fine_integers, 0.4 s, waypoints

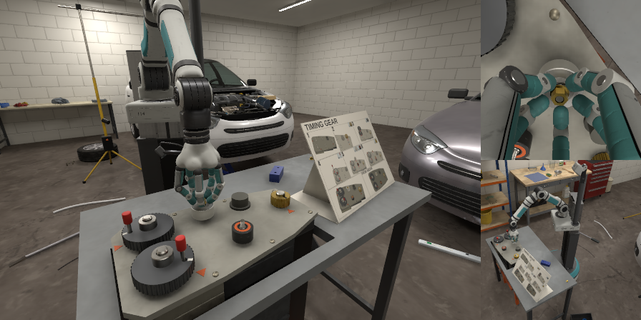R 609 176 105, 0 0 -100, -27 96 0, 27, tips 0 -22 146, 20 -6 147, 12 17 147, -12 17 146, -20 -7 146. Base. Camera 1139 197 385, -93 14 -33, 16 99 -2
60900,17646,10462,4327,-31069,46,2672,0,-2185,14650,2038,-622,14686,1234,1712,14678,-1239,1712,14643,-2013,-681,14618,0,0,0

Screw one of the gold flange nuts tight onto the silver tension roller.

60999,17703,10442,15935,-27069,5,2237,0,-1835,14650,1687,-572,14686,1035,1412,14678,-1039,1462,14643,-1808,-575,14619,-4,9,0
